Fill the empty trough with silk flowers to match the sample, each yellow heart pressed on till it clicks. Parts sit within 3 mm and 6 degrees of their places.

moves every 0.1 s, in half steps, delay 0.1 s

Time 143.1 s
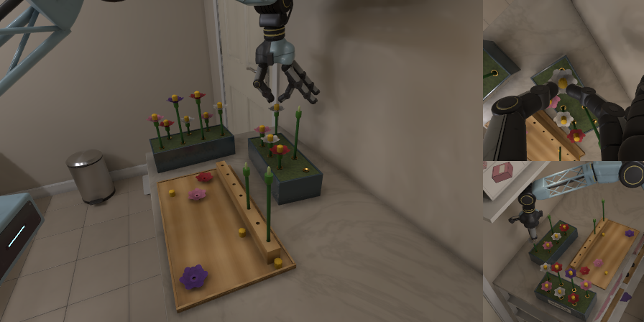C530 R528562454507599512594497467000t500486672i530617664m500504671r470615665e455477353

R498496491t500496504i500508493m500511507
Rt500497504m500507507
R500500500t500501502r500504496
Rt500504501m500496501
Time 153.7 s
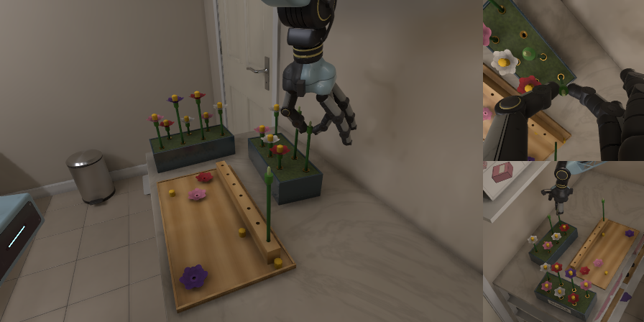C530 R543570401515597519588495453010t500482675i530596676m500515677r470595676e454458317

R500532500t500501500i500501500m500499500
R501518498t500501500i500501500m500499500
Rt500501500
hold
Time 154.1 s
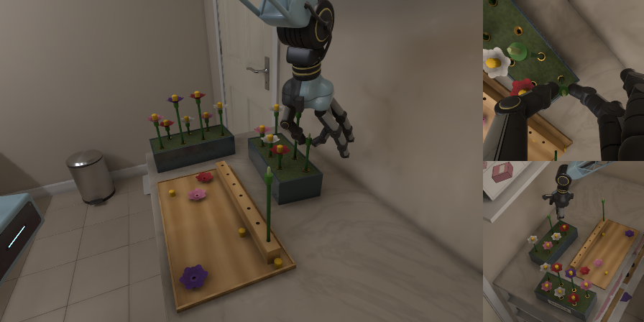C530 R543575401515597519588495453013t500481676i530596676m500517678r470595676e455459318

hold
Rt500500499m500499499
Rt500496499m500503499
hold
Rt500496499m500503499
R500498500t500498500i500512494m500503500r500512494
R500486500t500496501i500517490m500504501r500517491
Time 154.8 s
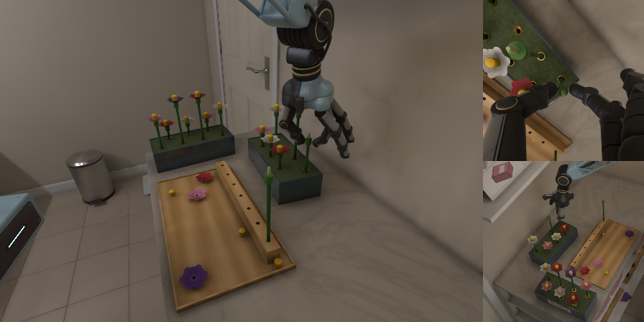C530 R543576401515597519588495453020t500477675i530596676m500520677r470595676e455459318

R498472499i500520487m500504501r500520488
R495466495i500516488r500516489
R494470486t500497501i500512491m500503501r500513490e490486485
R487484473499504502500t500494500i500507494m500506500r500508493e485482479
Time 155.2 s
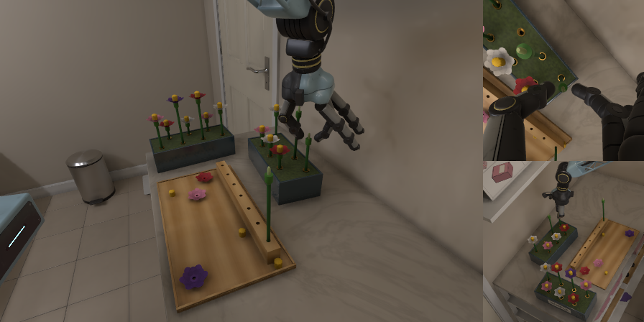C530 R543570401515597519588495453027t500474676i530619662m500524678r470618663e453456316

R476496460498506501500t500491500m500509500e479478477
R461510456497508503500t500489500i500502498m500510500r500502498e472474482
R447522460497508503500t500489500m500511500e468472489
R432526485495510505500t500491500m500509500r500501499e465474505
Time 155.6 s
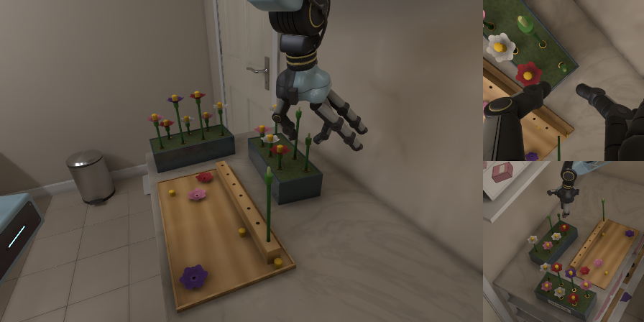C530 R536570392515597517586496448046t500465676i530624657m500534678r470624658e447451312

R420524512495512505500t500494500e465478519
R412530518495512505500
R408536509494514507500
R405538506494514507500
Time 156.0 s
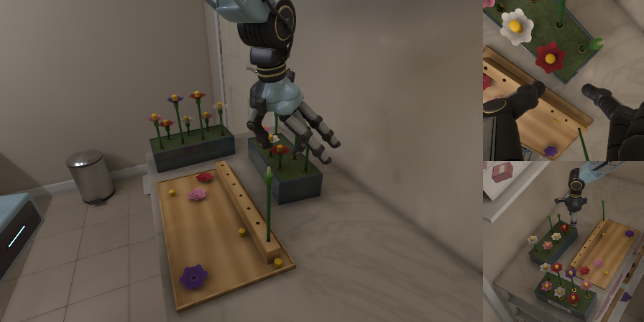C530 R518577393513598512581496441060t500458676i530624657m500541678r470624657e439446317

R406536511494514507500
R405536512491514508500
R408536509491514508500
R406538509494514507500
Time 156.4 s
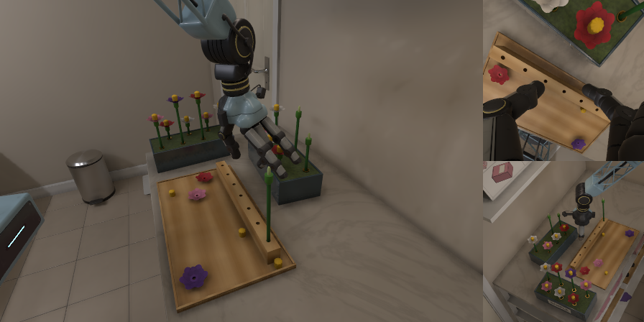C530 R498585395509599506574497433060t500457676i530624657m500541678r470624657e432443323

R405538506496514507500e479494521
R407538505496514507500e484498520
R413538506494512507500e485500525
R425538508494510507500
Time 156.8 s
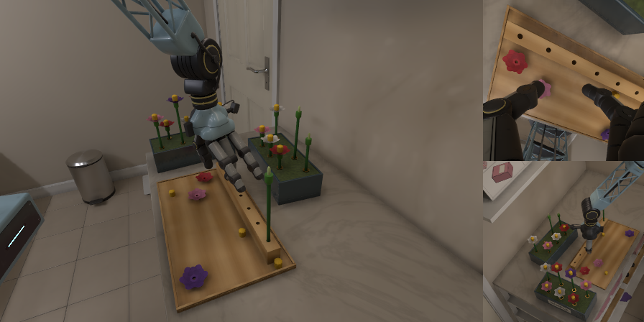C530 R478593397505600502566498425060t500457676i530624657m500541678r470624657e427442329

R440536508496508507500
R459530505
R476522506499502504500
R489512503
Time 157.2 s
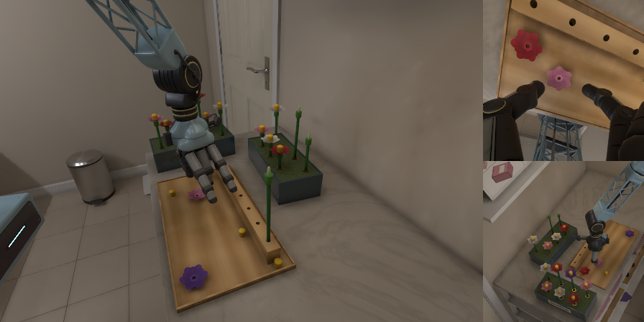C530 R466600398502600499563498422060t500457676i530624657m500541678r470624657e427444333

hold
hold
hold
R500510500
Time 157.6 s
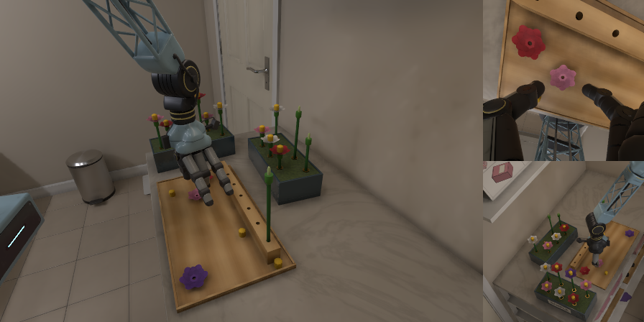C530 R465602398501600499562499422060t500457676i530624657m500541678r470624657e427444334

R501522498
R501532498
R500536500
R498532501
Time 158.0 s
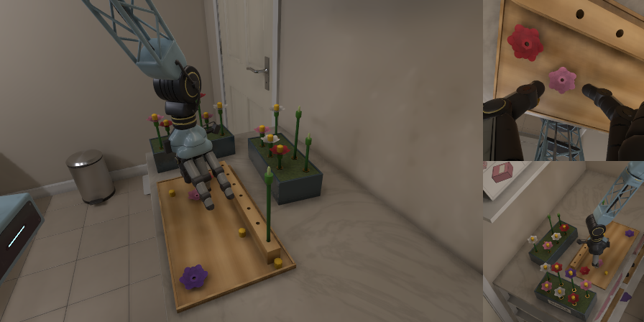C530 R465607398501600499562499422060t500457676i530624657m500541678r470624657e430447337

R500524500t500502500m500498500
R501514498t500505500m500495500
Rt500509500m500492500
Rt500505500m500495500
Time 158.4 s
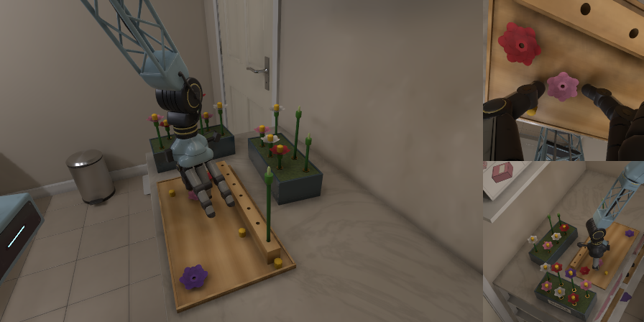C530 R465611398501600499562499422055t500460676i530624657m500538678r470624657e432449339

R500500500t500501500m500499500
Rt500502499i500499501m500495499r500499501
Rt500504499i500493506m500491498r500494505
R500498500m500492498r500493506
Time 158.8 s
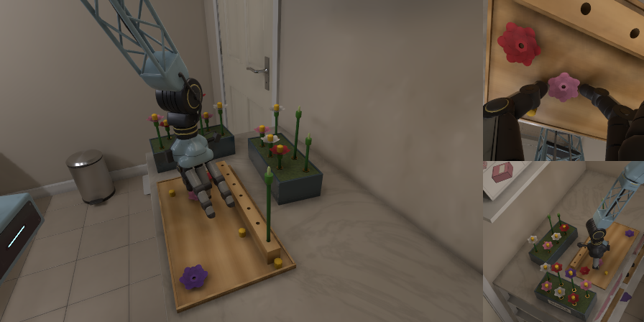C530 R465611398501600499562499422049t500463676i530623659m500535678r470623658e432449339

R500482500t500505499i500492506m500492498r500492506
R501464498i500492506m500493499r500492506
R507446491500502500500i500492506r500492506
R520438489500504500500t500505499i500492505r500492505
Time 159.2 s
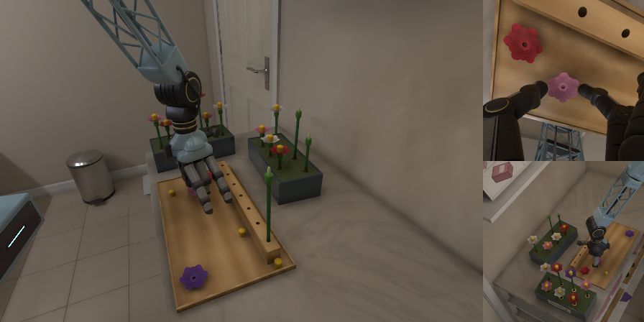C530 R466604398501600499562499421048t500463676i530613667m500534678r470613666e428445335

R548438491t500506499i500492505r500492505e498484462
R574444496500498500500i500493504r500492505e516496467
R590450498500496500500i500493504m500493499r500493504e524506474
R591450501500494500500e528510481
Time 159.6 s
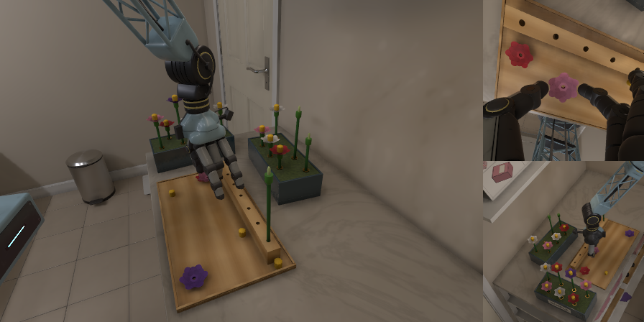C530 R480592396501600499562499422046t500464676i530603672m500534678r470603672e430444328

R594450500500494500500
R596450498500494500500
R596450498500494500500
R594450498500496500500
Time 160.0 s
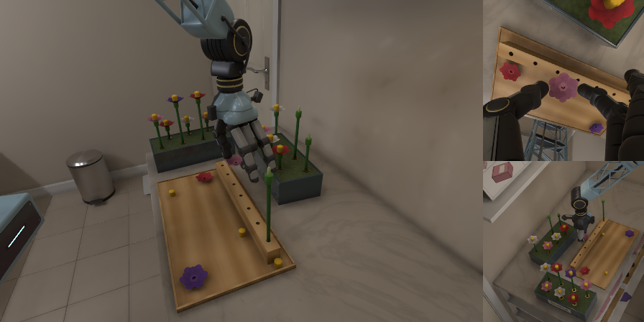C530 R500581396501600499566499425046t500464676i530601673m500533678r470601673e436446325

R596450498500496500500
R596450500500494500500
R594450500501494498500
R592452499501496498500
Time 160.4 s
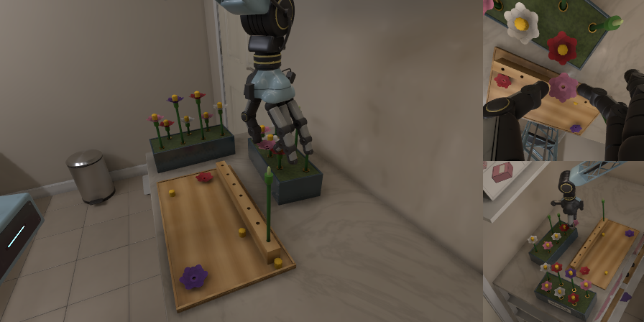C530 R521570396500600499569499427045t500464676i530601673m500533678r470601673e444452325

R581458500501496498500e540532499
R570468501500496500500
R554480501
R534490504501498498500
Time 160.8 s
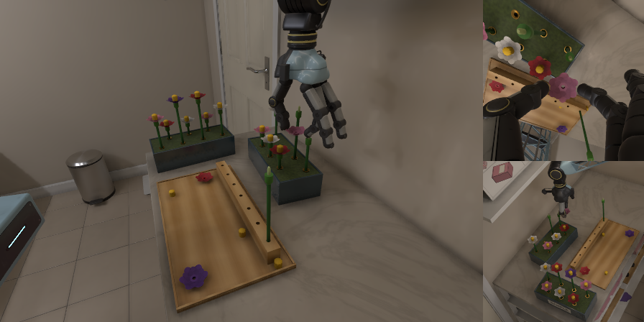C530 R536562396500600499570499429045t500464676i530601673m500533678r470601673e452458325

R517498505
hold
hold
hold
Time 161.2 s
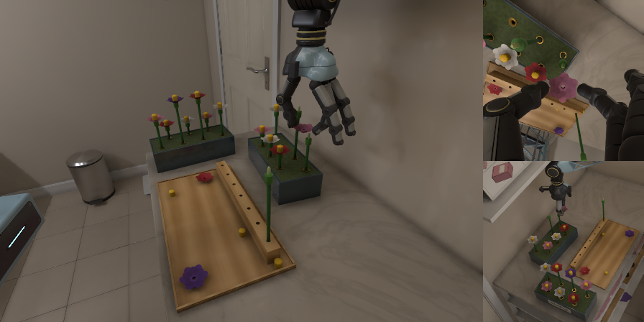C530 R539562396501600499571499429045t500465676i530601673m500533678r470601673e453460326

R515504515
R527508529
R525514528
R514512516
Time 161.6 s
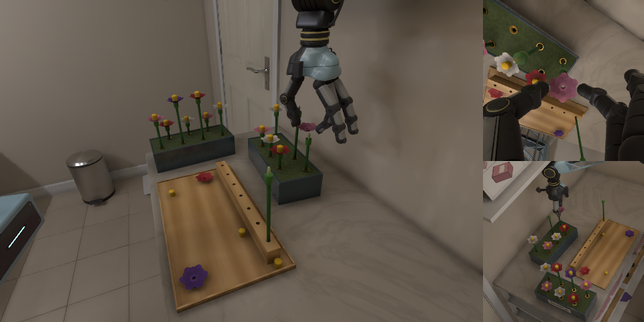C530 R543564401501600499571499429045t500465676i530601673m500533678r470601673e456464330

R505510505
R501510502
R500514500
R500516500m500495499
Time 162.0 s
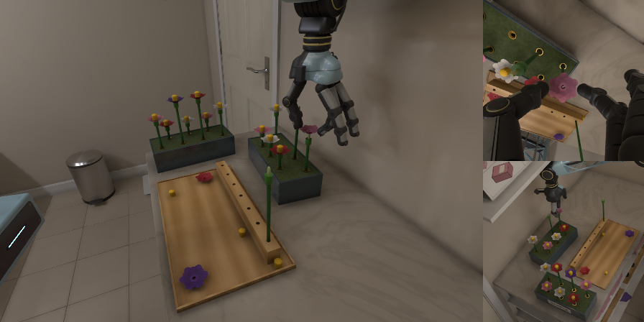C530 R544566402501600499571499429045t500465676i530601673m500533678r470601673e457466331

R500518500t500501500m500498500
R500516500t500501500m500499500
Rt500501500m500499500
Rt500501500m500499500
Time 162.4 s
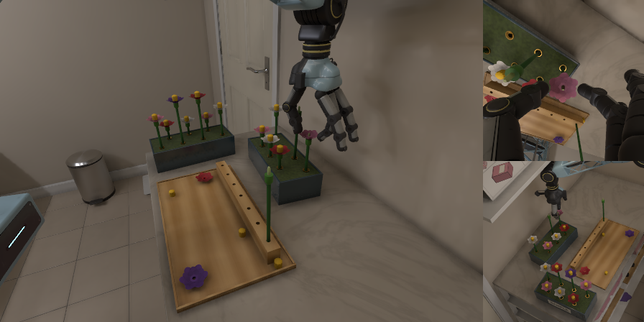C530 R544570402501600499571499429046t500464676i530601673m500534678r470601673e458467331

hold
Rt500501500
Rt500499499m500500499
Rt500495499m500504499
Rt500494499m500505499
Rt500495500
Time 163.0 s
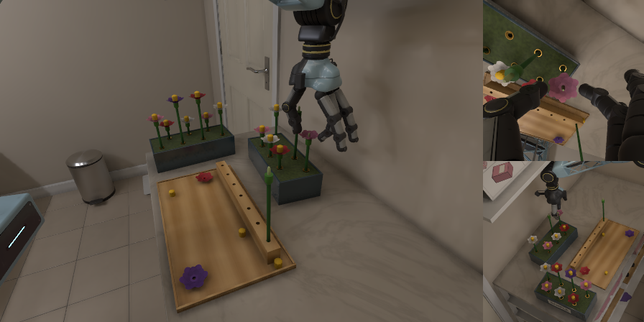C530 R544570402501600499571499429053t500460675i530601673m500537678r470601673e458467331

R500498500t500498500i500511494m500502500r500511494
R500486500t500499501i500516490m500502501r500515491
R498470499i500516489r500516489
R495462495i500512490r500513490
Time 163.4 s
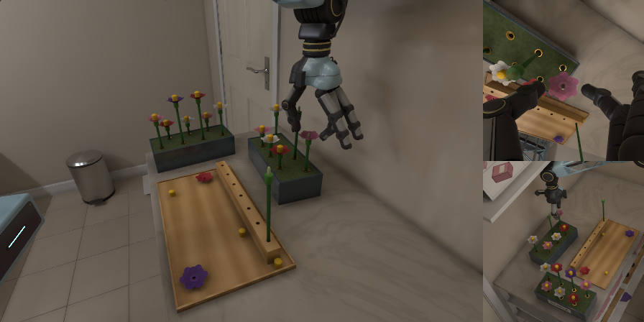C530 R543567402501600499571499429059t500458676i530615665m500540678r470615665e457466331

R490464485500502500500t500501500i500510492m500498500r500510492
R476476466500506500500t500505500m500494500
R460486449502510499500t500508500m500491500
R445484437503516497500t500511500m500489500
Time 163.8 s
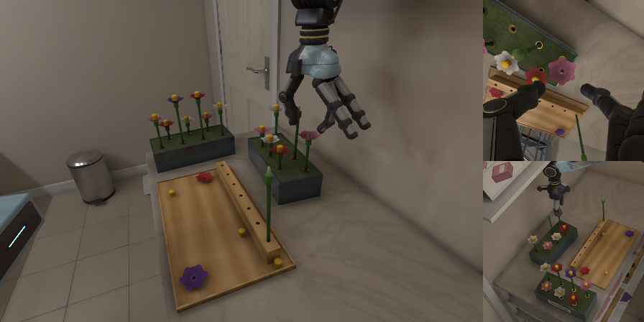C530 R538561395502600500568499427051t500461676i530625657m500535678r470624657e451458326

R437476428503520497500t500512500m500489500e432428445
R434468425503520497500t500509498i500498501m500486496r500498502e424430445
R436466424503520497500t500501500i500499500m500499500r500500499e419436450
R434468425501520496500t500501500i500501499m500500501e413442454
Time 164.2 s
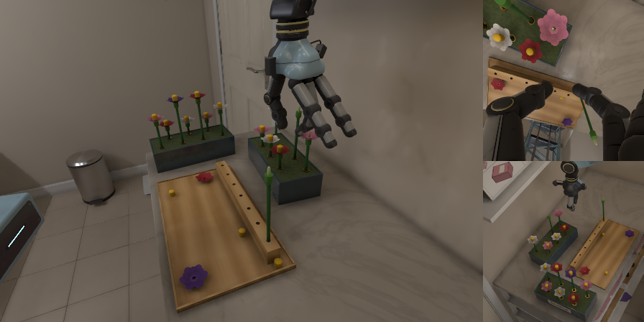C530 R525555379506600502556499417027t500472675i530623658m500522676r470624658e434443314

R431474426501520496500t500507499i500501500m500491498r500499500
R427486427502524494500t500519493i500495504m500471488r500499501
R424500432502526494500t500501501i500499500m500502501r500505496
R423520441502526494500t500495502i500503497m500512504r500505496
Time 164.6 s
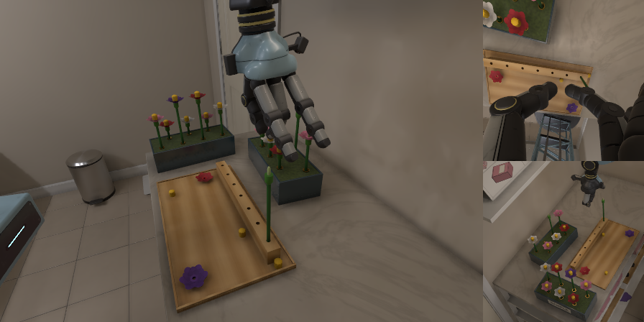C530 R509552364511599503540498409003t500482673i530619662m500508672r470620662e414432306

R431542449502526492500i500506494r500505496
R448568462502524492500i500503497r500503497
R464586473502520492500i500503497
R480598488500516492500i500503497r500502498
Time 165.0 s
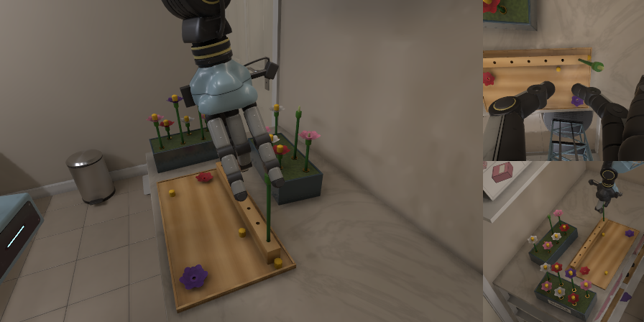C530 R497566356518598503523498403027t500474676i530619662m500524678r470622659e405429305

R488600499500512492500i500503497r500504497
R491602508500510494500
R494600513500508494500i500503497r500502498
R499586516502506494500
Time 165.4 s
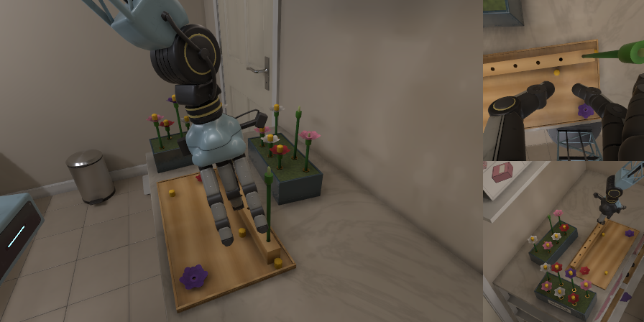C530 R495588356523597501515498401027t500474676i530616664m500524678r470625657e416434313

R504570516502504494500i500505496
R509550513
R507534510499502496500i500506495e521516527
R505516505i500505496e511508513
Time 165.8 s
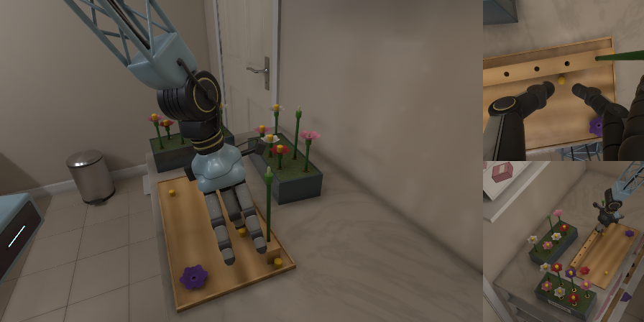C530 R496600360526597501513498401027t500474676i530620661m500524678r470625657e423438321

Ri500504496e503502505
Ri500503497
hold
R500500500500498500500
